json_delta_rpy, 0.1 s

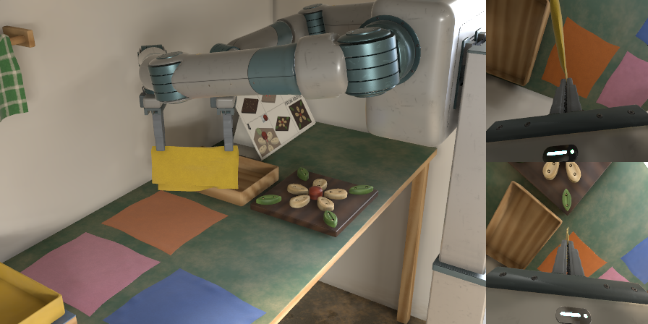R 589 -21 215, -1 0 -100, -52 85 0, 3. L 757 83 216, -1 0 -100, -53 85 1, 3. Base. Camera -329 1215 890, 52 -74 -43, -82 -57 -2

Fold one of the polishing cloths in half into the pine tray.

{"right": {"grip": 0.04}, "left": {"position": {"x": 1.0, "y": -0.2, "z": 0.2}, "grip": 0.04}}
